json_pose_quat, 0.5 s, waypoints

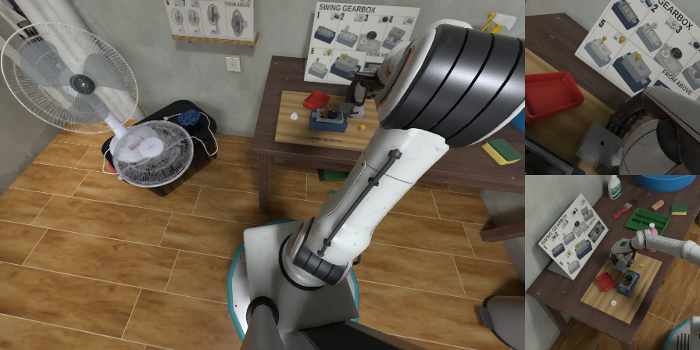R 591 -324 765, 0 0 -100, 95 -30 0, 51, tips 21 31 176, 34 103 178, 9 104 178, -14 60 80, -31 60 72. Camera 7 145 1307, 50 -8 -86, -15 -99 0
{"arm": {"position": [0.591, -0.324, 0.765], "rotation": [0.001, -0.807, -0.590, 0.000], "gripper": 0.051, "thumb": [0.021, 0.031, 0.176], "index": [0.034, 0.103, 0.178], "middle": [0.009, 0.104, 0.178], "ring": [-0.014, 0.060, 0.080], "little": [-0.031, 0.060, 0.072]}}

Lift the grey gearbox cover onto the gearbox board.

{"arm": {"position": [0.590, -0.324, 0.764], "rotation": [-0.001, -0.806, -0.592, 0.000], "gripper": 0.056, "thumb": [0.021, 0.028, 0.176], "index": [0.034, 0.106, 0.178], "middle": [0.009, 0.107, 0.178]}}
